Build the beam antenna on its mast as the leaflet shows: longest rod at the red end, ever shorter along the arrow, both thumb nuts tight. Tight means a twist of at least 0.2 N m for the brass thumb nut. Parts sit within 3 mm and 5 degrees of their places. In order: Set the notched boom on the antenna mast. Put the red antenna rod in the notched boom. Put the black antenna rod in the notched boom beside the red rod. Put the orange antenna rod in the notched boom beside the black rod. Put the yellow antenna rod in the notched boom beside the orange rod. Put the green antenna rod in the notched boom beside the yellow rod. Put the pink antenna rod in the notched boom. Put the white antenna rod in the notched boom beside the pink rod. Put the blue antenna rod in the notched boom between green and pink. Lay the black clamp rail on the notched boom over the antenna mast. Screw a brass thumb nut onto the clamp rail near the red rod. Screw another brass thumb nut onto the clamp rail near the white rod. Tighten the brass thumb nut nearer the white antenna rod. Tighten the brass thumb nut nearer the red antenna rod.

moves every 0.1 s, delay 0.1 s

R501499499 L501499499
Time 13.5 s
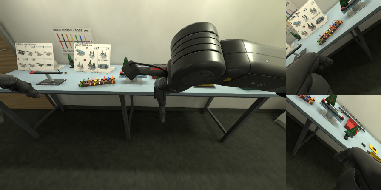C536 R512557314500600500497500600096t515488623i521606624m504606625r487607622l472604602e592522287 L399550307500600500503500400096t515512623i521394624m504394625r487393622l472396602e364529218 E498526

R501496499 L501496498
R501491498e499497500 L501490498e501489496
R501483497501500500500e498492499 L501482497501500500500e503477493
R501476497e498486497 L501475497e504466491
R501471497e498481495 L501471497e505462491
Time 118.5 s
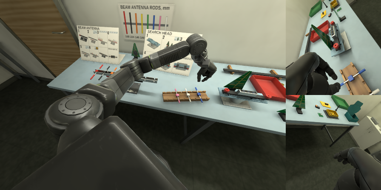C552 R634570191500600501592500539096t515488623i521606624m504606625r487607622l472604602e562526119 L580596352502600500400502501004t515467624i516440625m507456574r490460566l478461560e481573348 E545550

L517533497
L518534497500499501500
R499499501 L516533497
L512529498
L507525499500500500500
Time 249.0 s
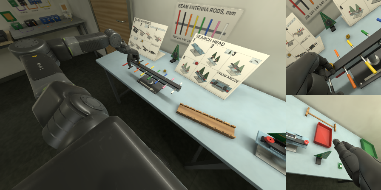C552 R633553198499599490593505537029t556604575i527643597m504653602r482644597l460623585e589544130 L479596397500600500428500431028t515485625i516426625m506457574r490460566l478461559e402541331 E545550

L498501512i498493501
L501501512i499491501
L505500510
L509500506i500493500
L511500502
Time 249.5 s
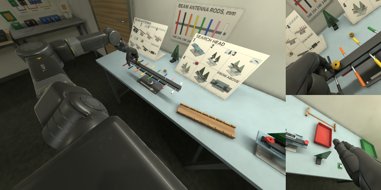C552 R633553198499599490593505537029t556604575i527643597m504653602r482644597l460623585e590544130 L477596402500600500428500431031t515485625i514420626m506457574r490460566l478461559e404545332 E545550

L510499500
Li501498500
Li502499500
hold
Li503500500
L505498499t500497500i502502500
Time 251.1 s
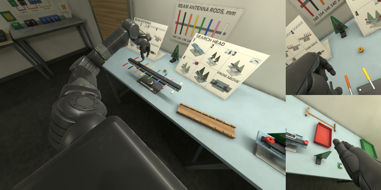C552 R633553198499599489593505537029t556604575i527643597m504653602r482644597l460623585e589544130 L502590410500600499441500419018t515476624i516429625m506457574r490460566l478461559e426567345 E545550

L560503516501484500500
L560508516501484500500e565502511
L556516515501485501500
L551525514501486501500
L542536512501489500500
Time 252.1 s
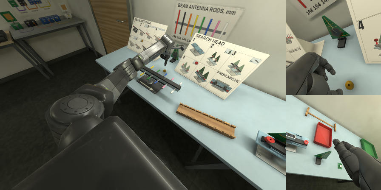C552 R633553198499599490593505537029t556604575i527643597m504653602r482644597l460623585e589544130 L541612421499600500473500404021t515479625i515428626m506457574r490460566l478461559e473575349 E545550

L500525501
L500519500500500500500
L499510500
hold
hold
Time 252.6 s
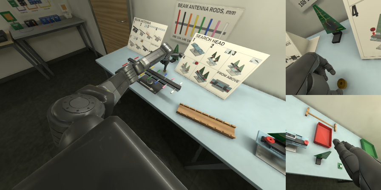C552 R633553198499599490593505537029t556604575i527643597m504653602r482644597l460623585e589544130 L541622421499600500474500403021t515479625i515428626m506457574r490460566l478461559e474579347 E545550

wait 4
L499499501
hold
hold
hold
L500506498
L500513497
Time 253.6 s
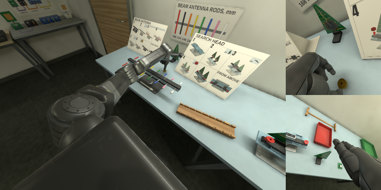C552 R633553198499599490593505537029t556604575i527643597m504653602r482644597l460623585e589544130 L541622421500600500474500403021t515479625i515428626m506457574r490460566l478461559e474579347 E545550

L500517497
L499515499
L500510500
hold
hold
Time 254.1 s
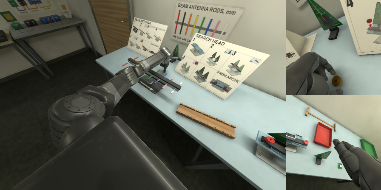C552 R633553198499599490593505537029t556604575i527643597m504653602r482644597l460623585e589544130 L541628420499600500474500403021t515479625i515428626m506457574r490460566l478461559e474582346 E545550

L499499500
hold
Lt500494500i500507500
hold
Lt500494500i500507500
Lt500495500i500507500
Lt500495500
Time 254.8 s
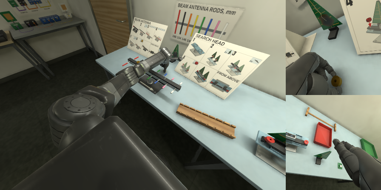C552 R633553198499599490593505537029t556604575i527643597m504653602r482644597l460623585e589544130 L541629420500600500474500403013t515473625i515434626m506457574r490460566l478461559e474582346 E545550

Lt500496499i500506498r500500499
Lt501491497i502510496m500500498r500500497l501500498
Lt501486496i502514495m500500497
L499495500m500500497r500500497l501499497
L499486500t502485496m500500497r500500497
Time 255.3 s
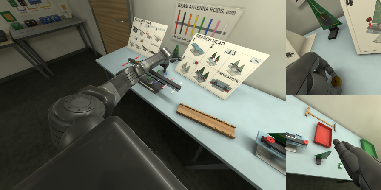C552 R633553198499599490593505537029t556604575i527643597m504653602r482644597l460623585e589544130 L541629420499600500474500403010t515472625i516437625m506457572r490460564l479461558e474582346 E545550

L499474500m500500497r500500497l501500498e496488505
L499465499m500500497r500500497l500500498
L498457494
L497452487t502486496m500500497r500500497l500500498
L495450478
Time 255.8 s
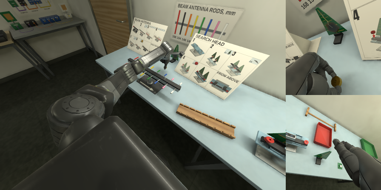C552 R633553198499599490593505537029t556604575i527643597m504653602r482644597l460623585e589544130 L541617420500600500474500403010t515472624i515437625m506456568r490460560l479460554e472578348 E545550

L492454468m500500497r500499498l500499498
L490462458
L488471451t502487496m500499498r499499499
L487479447e476502501
L487484445m500499499r500499499l500499499e477502500
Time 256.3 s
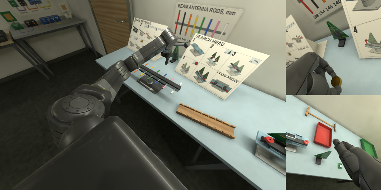C552 R633553198499599490593505537029t556604575i527643597m504653602r482644597l460623585e589544130 L538598404500600501474501403010t515471624i515437625m507456564r490459558l479459552e463576350 E545550

L487488445
L488489448
L489491452r499499499
L490491457
L491492462e495498500
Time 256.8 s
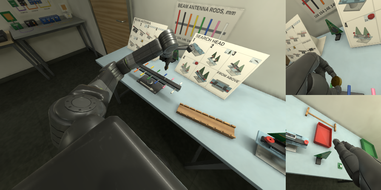C552 R633553198499599490593505537029t556604575i527643597m504653602r482644597l460623585e589544130 L532591380500600501474501403010t515472624i515437625m507455563r490458556l478458551e455577350 E545550

L493493468e494492502
L494494474e494487504
L495496479e494487504
L496501485e493489503
L498506493e493493502
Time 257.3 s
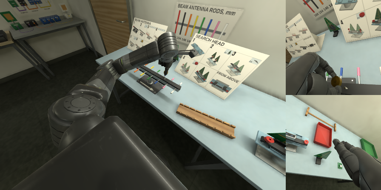C552 R633553198499599490593505537029t556604575i527643597m504653602r482644597l460623585e589544130 L529589365500600501474501403010t515472624i515437625m507455563r489458556l478458551e452574351 E545550

L499509498e494496501
L500506500
hold
hold
hold
hold
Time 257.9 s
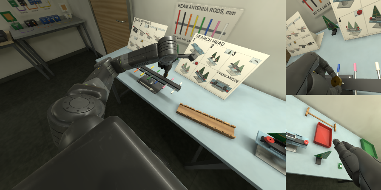C552 R633553198499599490593505537029t556604575i527643597m504653602r482644597l460623585e589544130 L529591363500600500474500403010t515472624i515437625m507455563r489458556l478458551e450572351 E545550

hold
L500500501
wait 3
L500501501
L500503501
L500505501
L500506501
L499506501
L499506501
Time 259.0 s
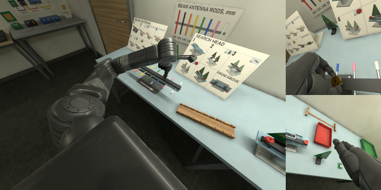C552 R633553198499599490593505537029t556604575i527643597m504653602r482644597l460623585e589544130 L529593363499600500474500403010t515472624i515437625m507455563r489458556l478458551e450573351 E545550

L499506501
L500506501
L500506500
L500505500500502500500
L500503500500505500500
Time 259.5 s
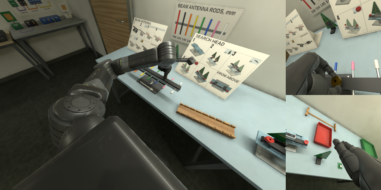C552 R633553198499599490593505537029t556604575i527643597m504653602r482644597l460623585e589544130 L529596363500600500474500403010t515471624i515437625m507455563r489458556l478458551e449574350 E545550

L500499501500499500500
hold
hold
hold
hold
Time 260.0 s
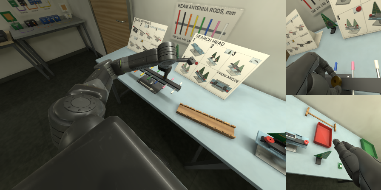C552 R633553198499599490593505537029t556604575i527643597m504653602r482644597l460623585e589544130 L529596363500600501475500403010t514471624i515437625m507455563r489458556l478458551e449574350 E545550

hold
L499500501499523500500
L499500500499545500500
L499500500500553500500
L499500500500543499500
L500500500500526499500
